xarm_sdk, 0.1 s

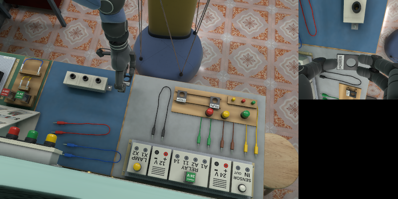R 628 -168 105, 24 5 -97, -97 10 -24, 43, tips 0 -35 159, 15 30 160, -15 30 160. Base. Camera 1008 -26 949, -34 -5 -94, -9 100 -2
arm.set_servo_cartesian([628.3, -168.0, 105.2, -166.3, 4.3, -95.0])
arm.set_gripper_position(237)
arm.move_thumb(0.0, -34.9, 158.6)
arm.move_index(15.2, 30.1, 159.8)
arm.move_middle(-15.2, 30.1, 159.8)
base.move(0.0, 0.0, 0.0)

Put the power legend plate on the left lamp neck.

arm.set_servo_cartesian([626.0, -220.3, 96.8, -172.8, 2.1, -95.3])
arm.set_gripper_position(153)
arm.move_thumb(0.0, -32.4, 157.5)
arm.move_index(15.2, 28.7, 159.2)
arm.move_middle(-15.2, 27.6, 158.8)
base.move(0.0, -0.1, 0.0)
